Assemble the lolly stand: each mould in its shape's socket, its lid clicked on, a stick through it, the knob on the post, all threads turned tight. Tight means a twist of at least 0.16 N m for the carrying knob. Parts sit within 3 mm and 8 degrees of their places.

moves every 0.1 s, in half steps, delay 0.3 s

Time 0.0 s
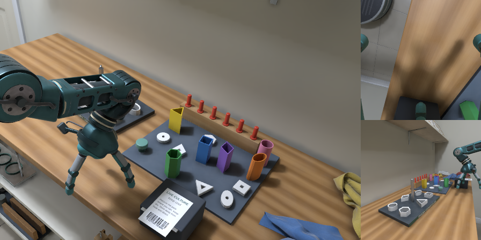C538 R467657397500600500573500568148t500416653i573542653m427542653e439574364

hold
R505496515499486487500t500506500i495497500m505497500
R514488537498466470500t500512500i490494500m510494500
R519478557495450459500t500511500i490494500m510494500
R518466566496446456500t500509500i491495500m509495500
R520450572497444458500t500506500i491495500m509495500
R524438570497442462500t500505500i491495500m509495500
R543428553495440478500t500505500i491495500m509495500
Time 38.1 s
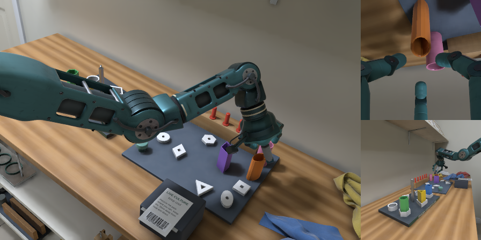C538 R576645420544585529486474596047t500468652i528516653m472516653e490602389

R500510500
hold
hold
R500500500
Rt500502501i497498500m503498500
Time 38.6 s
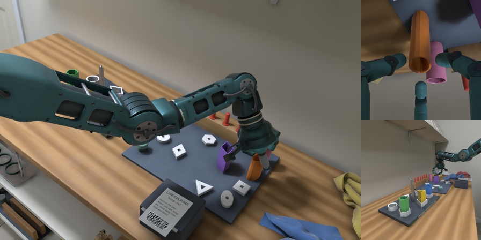C538 R575651420544585529486474596047t500468652i528516653m472516653e489604389

Rt500507501i492496500m508495500
Rt500503500i498499499m502499499
Rt500505499i493496498m507496498
Rt500503500i498499500m503499500
Rt500505500i497498500m503498500
Rt500502500i500500501m503498501
Rt500502498i496498498m503498498
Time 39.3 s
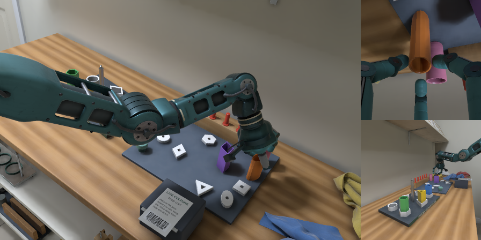C538 R575652420544585529486474596037t500473652i523513652m477513652e489604389

Rt500505497i491495496m507496496
Rt500509496i487493494m510494494
R500496500i489494495m508496496
R497470503500496500500t500509497i489494495m505497498
R492440508500492500500t500509497m501500500
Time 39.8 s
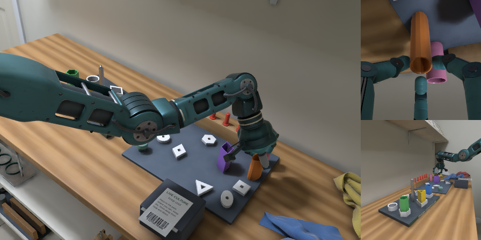C538 R575652420544585529486474596028t500476652i520512652m483510651e489604389

R485414520500484500500m499500501
R473402534500476500500
R455414552500466500500
R435438566500456500500
R414470573500450500500
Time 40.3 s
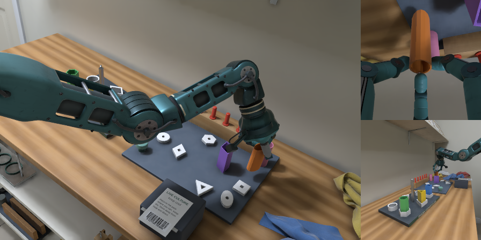C538 R574641422542585532480474595022t500477652i519511651m489506648e490603389

R400490572500448500500i490493495
R393506569501446502500i490492495
R392510567501444502500i490492495
R391516565501444502500i490492495
R391520565500442500500i490492495
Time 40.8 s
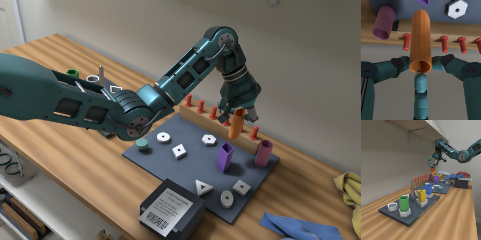C538 R555627439527585545445475580022t500477652i519511651m489506648e483607394

R391522565500442500500i490492495
R391522565501442502500i490491495
R390522563501442502500i490491495
R392522562503442501500i490491495
R393522564503446501500i491491495
